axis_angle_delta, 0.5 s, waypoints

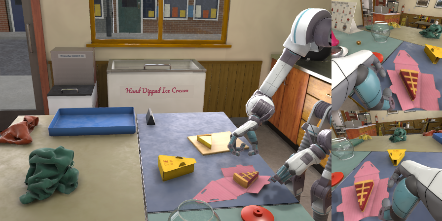R 689 60 59, 26 52 -81, 90 -43 1, 20, tips 25 30 133, 25 87 135, 9 54 93. L 693 240 59, 22 -54 -81, -93 -37 -1, 20, tips 24 -29 133, 26 -87 136, 9 -54 93. Base. Camera 1599 901 722, -48 -80 -36, -86 50 3

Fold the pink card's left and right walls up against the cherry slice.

right position: 1.7 -0.8 -3.8; rotation: 0.38 -0.19 0.90 4.9; gripper: 2.0; thumb: 0.0 0.0 0.0; index: 0.0 0.0 0.0; middle: 0.0 0.0 0.0
left position: 0.4 -1.6 -3.7; rotation: -0.41 -0.17 0.90 4.9; gripper: 2.1; thumb: 0.0 0.0 0.0; index: 0.0 0.0 0.0; middle: 0.0 0.0 -0.1
base: 0.0 0.0 0.0
